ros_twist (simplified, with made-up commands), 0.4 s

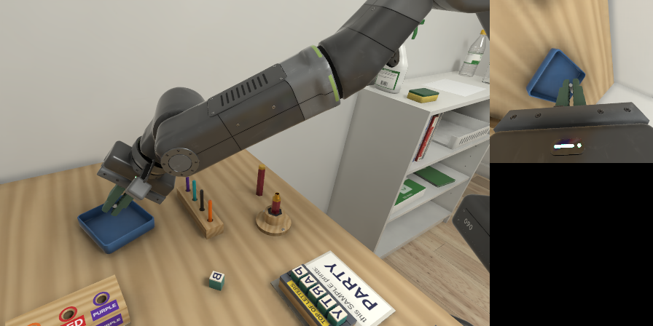R 869 39 62, 60 2 -80, 78 20 59, 6. Camera 615 427 414, 5 -85 -52, -99 -9 6

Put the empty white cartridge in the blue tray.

twist: {linear: {x: 0.000, y: -0.002, z: -0.032}, angular: {x: 0.00, y: 0.00, z: 0.00}}
gripper: {position: 0.005}
